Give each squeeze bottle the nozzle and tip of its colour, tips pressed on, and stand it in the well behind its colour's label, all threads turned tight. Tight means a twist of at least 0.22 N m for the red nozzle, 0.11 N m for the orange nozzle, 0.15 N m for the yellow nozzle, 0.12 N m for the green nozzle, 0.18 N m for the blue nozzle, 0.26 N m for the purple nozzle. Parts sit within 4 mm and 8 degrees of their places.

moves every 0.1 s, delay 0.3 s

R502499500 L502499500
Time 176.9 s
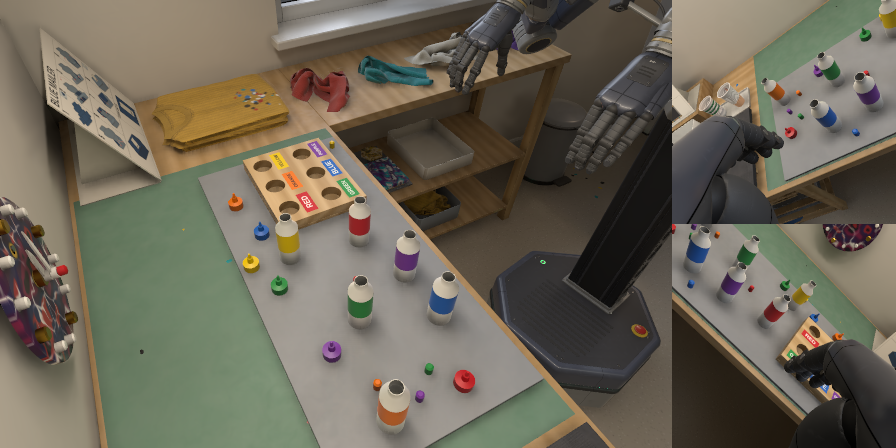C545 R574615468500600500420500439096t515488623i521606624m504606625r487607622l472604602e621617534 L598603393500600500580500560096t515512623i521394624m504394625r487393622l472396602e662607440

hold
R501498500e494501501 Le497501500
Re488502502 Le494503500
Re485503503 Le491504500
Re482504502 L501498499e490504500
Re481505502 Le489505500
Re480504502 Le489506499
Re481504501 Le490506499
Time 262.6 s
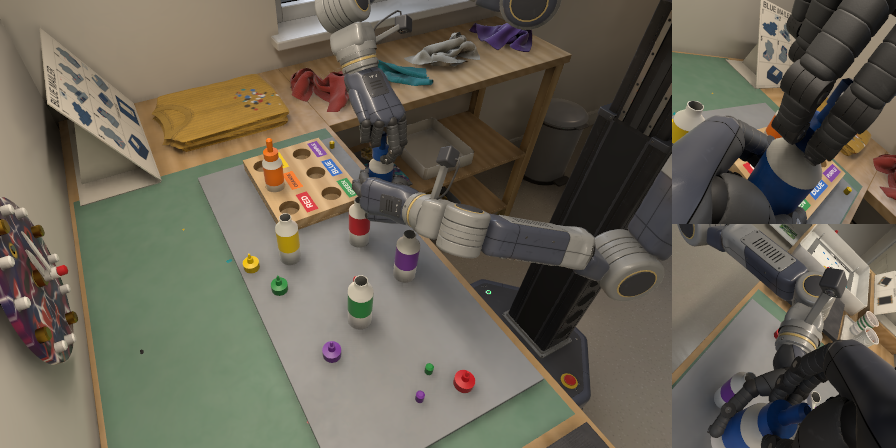C545 R517617410499600500541500409024t514527624i524565625m506566625r490543556l478542551e523561505 L517637414497539592600504501018t515471623i524440625m506438624r490457556l478458551e616646368

R502500499499539500500e503496503 L500498498500477501500
R502500499499537501500t505533487i497482494m499485494e497503496 L500498498500477500500
R502500499500535501500e491512491 L501498499500479500500
R501500499500534500500e488508483 L501498499500480500500
R501500499499535500500 L500499499500479500500
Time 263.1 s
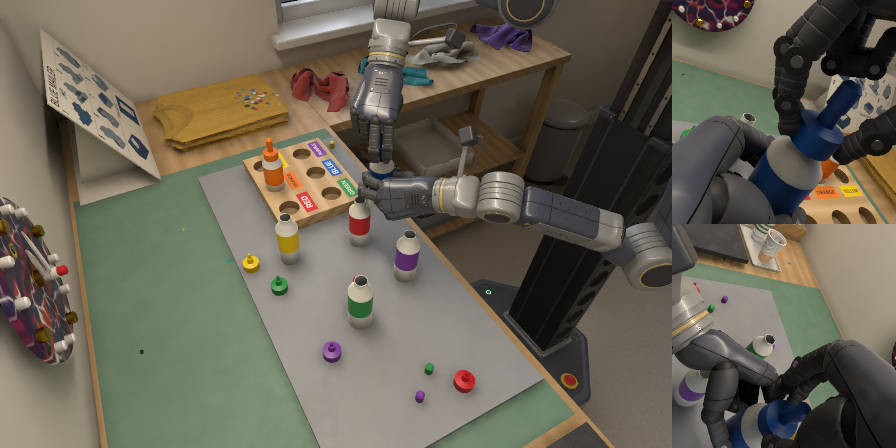C545 R518617410499600500467500406024t514527624i524565625m506566625r490543556l478542551e528562513 L515636414456539581589504546018t515471623i524440625m506438624r490457556l478458551e632650375

R501499499499536500500 L500498498500478501500
R502500498500536500500e486486462 L501499498500477500500
R502500498500542500500 L500499498500474500500
R501500498500548501500e486489442 L500499498500470501500
R501500498500551501500e491487440 L500498497500468501500
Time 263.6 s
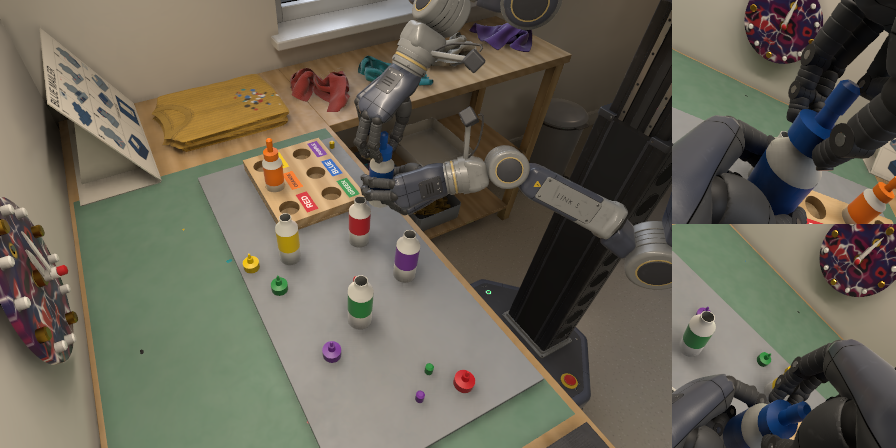C545 R518617410500600501417500445024t514527624i524565625m506566625r490543556l478542551e522562503 L514636413428539558564504577017t515471623i524440625m506438624r490457556l478458551e635650376

R502500498500552500500e498482444 L500498498499467500500
R502500499500551500500e505478449 L501498498499467500500
R502500499500550500500e509479456 L501498499500468500500
R502500499500544500500e509485467 L501498499500473500500
R502500499500535500500e507491477 L501499499499479499500
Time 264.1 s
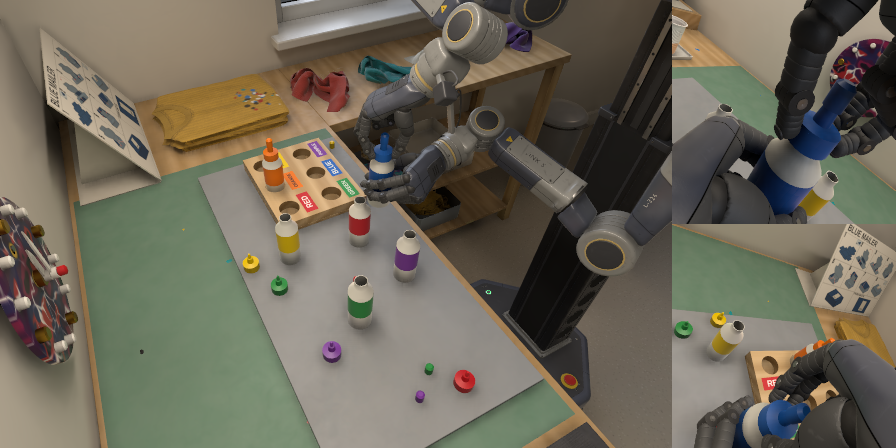C545 R518617409500600501405500532024t514527624i524565625m506566625r490543556l478542551e517554474 L513636410408539509512504599017t516471623i524439625m506438624r490457556l478458551e618647382

R502500498499520500500 L501499499499487499500
R502501498499507500500
L501500499500499499500
R502501498t507533487
Rt505527490i497485495m500488495
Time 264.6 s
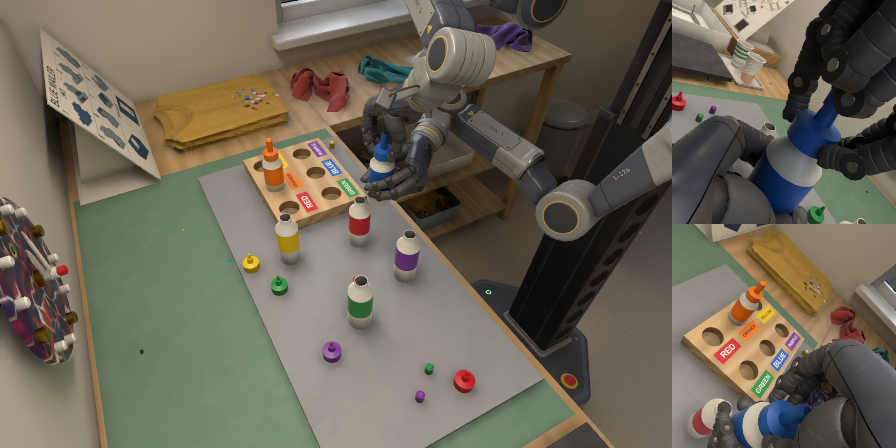C545 R518617409500600502440499580024t514527624i524565625m505566625r490543556l478542551e521546459 L513636409411538475474504597018t516471623i524439625m506438624r490457556l478458551e602639394

Rt502511498i499494499m500495499 Lt500489498i499507498
Rt499500500i500501500m500501500
Rt499498500i500502500m500502500
Rt500497500i500503500m500503500
Rt500496500i500503500m500503500
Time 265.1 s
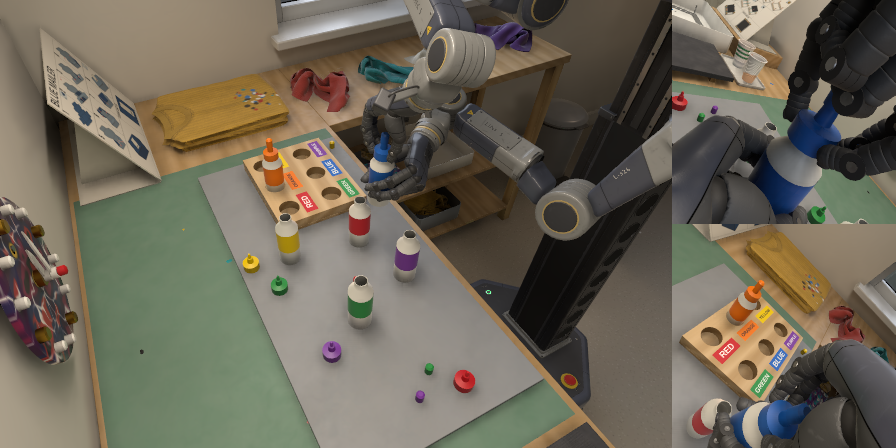C545 R518617409500600502440498580025t514526624i524566625m505567625r490543556l478542551e521547458 L513636409411538474474504596018t516471623i524439625m506438624r490457556l478458551e601639394

Rt501494500i500506500m500507500r500498503l500500502
Rt501496500i500506500m501507500r500498506l501498505
Ri500503500r500498506l501497505
Rm501499500r500500503l501498504
R502499500500499500500r500500502l500500503 L502499500500501500500
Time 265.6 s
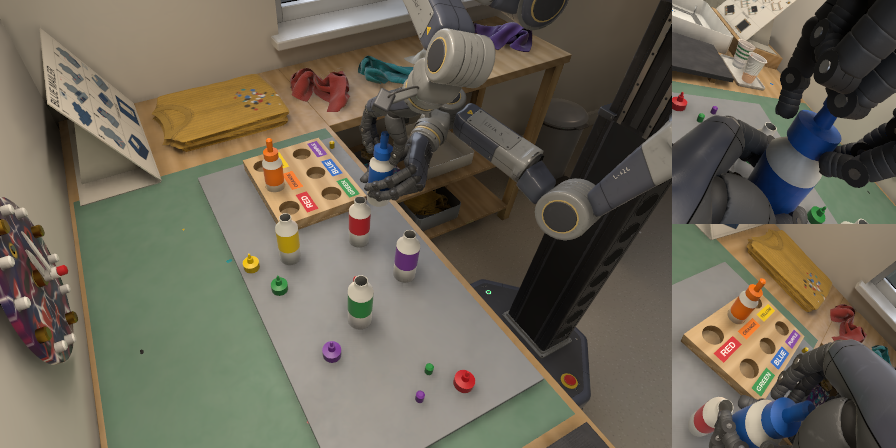C545 R518617409500600501441499580038t514520624i524572626m505574625r490541558l478542552e521547458 L513636409411538474474504596018t516471624i523440625m506438624r490457556l478458551e601639394

R502499500500490500500r500500502l500500502 L501499500500507500500
R501500500500478500500l500500502 L501500499500514500500
R501500500500466500500r500500502e496502521 L502500499500521500500
R502499500499458500500r500500502e494507532 L502500500500526500500
R502499499499454500500e494511539 L502500501500529500500
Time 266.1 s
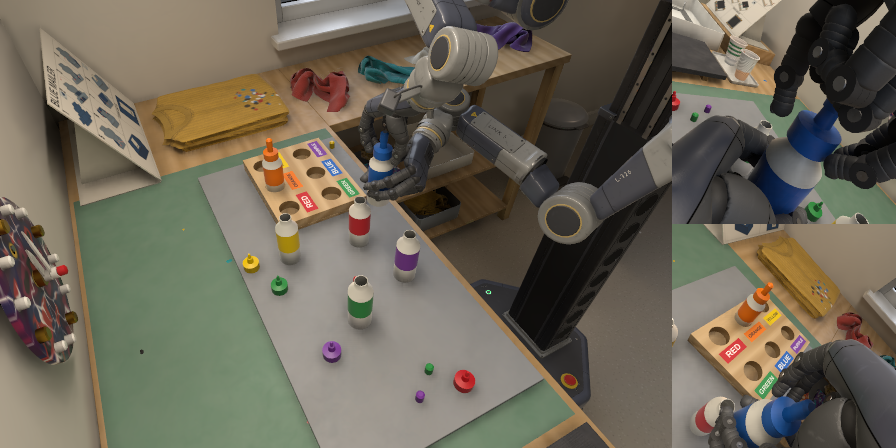C545 R518617409501600501432500573040t514519624i524574626m507575625r490540564l478539558e520547459 L513636409410539481481505598018t516471624i524440625m506438624r490457556l478458551e602640393

R501500500500453501500e494520545 L502499502500529500500
R501500500500454500500e497524551 L502499501501529500500
R501499500500454500500e502529553 L501500501501529500500
R501499500500456501500 L502499500500528501500
R501500501500459500500 L502499500500526501500
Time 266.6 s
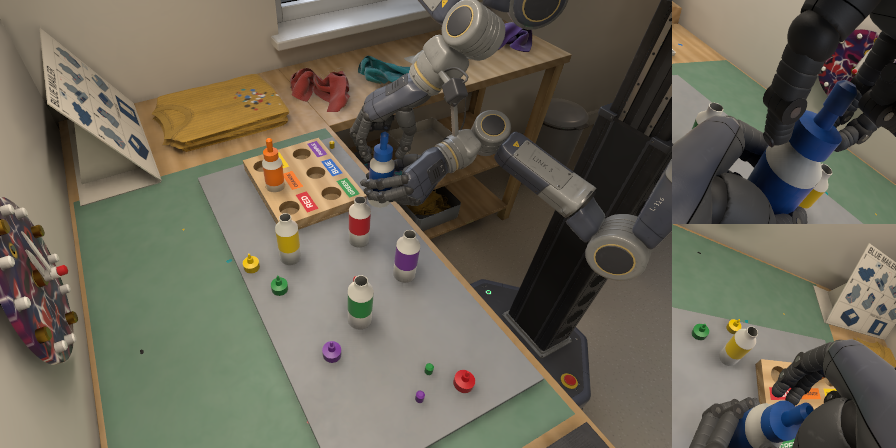C545 R518618409500600501400500499040t514519624i524574626m507574625r490540566l478539559e518551477 L513636411413540528532504595018t516471624i524440625m506438624r490457556l478458551e621648380

R502500500500462500500 L502499500500524501500
R502499500499465500500e514513532 L502499499500521501500
R501499500499467500500 L501499499500520500500
R501500500500467500500 L501499500500521500500
R501500500500466500500 L502499501500522500500
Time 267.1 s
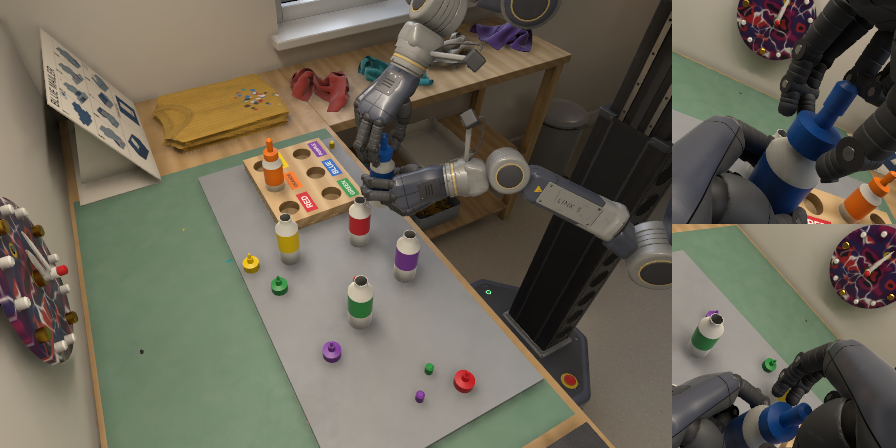C545 R518617409499600501430500429040t514519624i524574626m507574625r490540566l478539559e522564503 L514636413436539566573504568018t516471624i524440625m506438624r490457556l478458551e635650376

R501500500500464500500 L502500501500523500500
R501499500500461501500 L502499501501525501500
R501500500500458501500e493524487 L502498500501527501500
R501500499500455500500 L502498500500528500500
R502500499500454500500e485512469 L503499500500529500500
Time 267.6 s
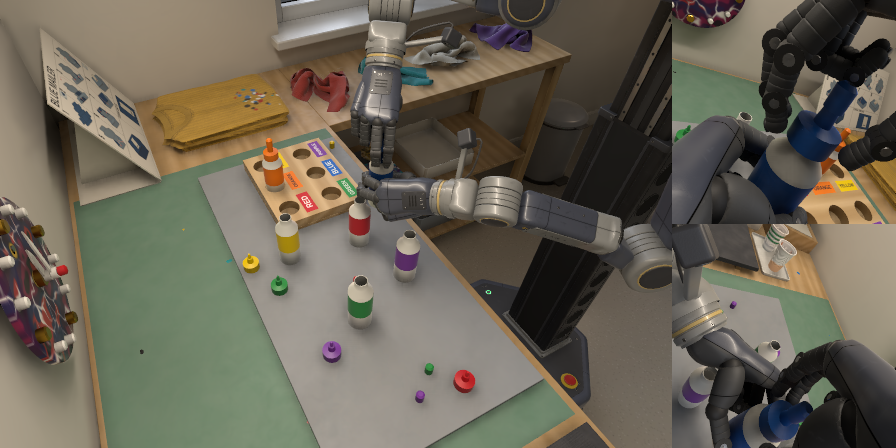C545 R518617409499600500488500401040t514519624i524574626m507574625r490540566l478539559e526573512 L516636414468539586594504534018t516471624i524440625m506438624r490457556l478458551e630650374

R502500500500453501500 L503499499500529500500
R501499500500453501500e484498460 L502498499500529500500
R502499499500453500500e485489457 L502498500500529501500
R502499500500454501500 L503499500500529501500
R502499500500461501500 L503499500500524500500
